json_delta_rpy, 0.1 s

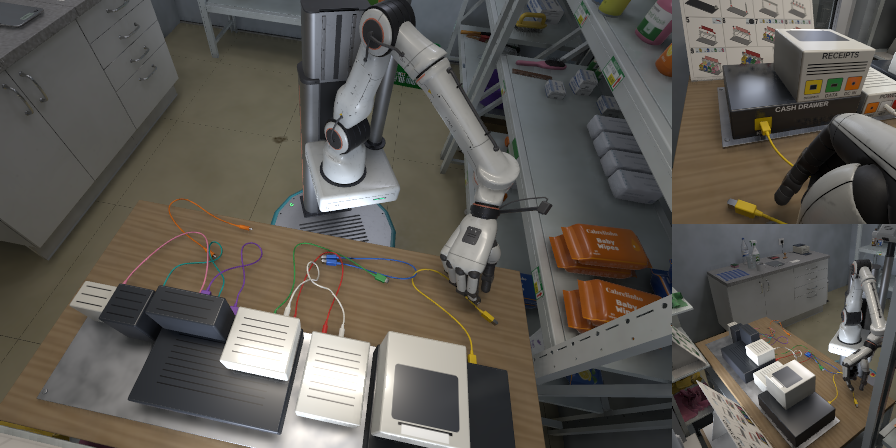R 642 197 57, 42 26 -87, 52 -86 0, 9, tips 22 44 176, 22 88 178, 9 62 106, -14 57 94, -30 55 85. Base. Camera 866 -269 810, -54 18 -82, 23 97 5

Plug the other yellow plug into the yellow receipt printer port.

{"arm": {"position": {"x": 11.7, "y": 3.2, "z": -4.2}, "rotation": {"roll": 0.3, "pitch": -0.4, "yaw": 0.0}}}
